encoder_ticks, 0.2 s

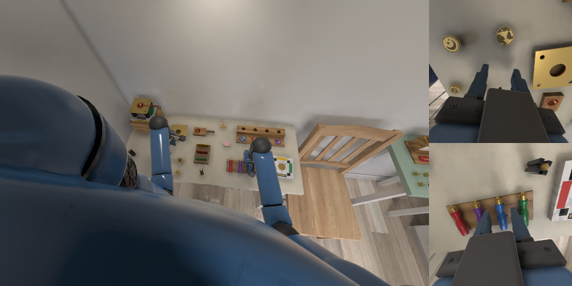R joints -30 9 88 -1 -93 11, 452 -7 825, 6 2 -100, 32 -95 0, 39. L joints 34 -3 101 0 -98 60, 362 406 824, 0 0 -100, 100 6 0, 46. Torso joints 737. Base. Camera 89 27 1644, 43 19 -88, 41 -91 0
1710,2147,3048,2039,993,2172,39,2436,2018,3199,2049,928,2726,46,737,0,0,2048

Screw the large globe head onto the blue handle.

1710,2148,3047,2039,993,2172,39,2454,2028,3196,2049,920,2680,46,737,0,0,2048
